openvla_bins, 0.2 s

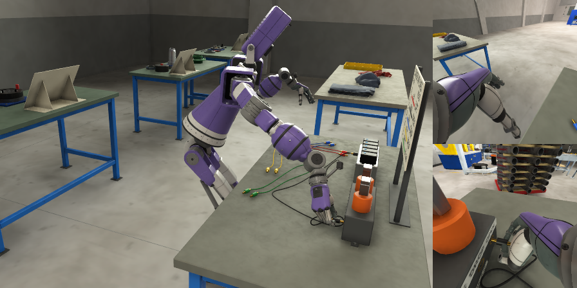R 404 272 1306, 45 87 20, -43 40 -81, 4, tips 18 33 106, 19 59 108, 6 45 63, -11 44 55. L 552 -255 2321, 28 96 -7, -80 19 -57, 96, tips 15 12 123, 21 -106 124, 4 -106 125, -13 -107 122. Base. Camera 739, 3 -94 -35

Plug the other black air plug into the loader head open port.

130 128 127 128 128 128 0 128 128 128 128 128 128 128 128 128 128 128 128 128 128 128 128 128 128 255 128 128 128 128 128 128 128 128 128 128 128 128 128 128 128
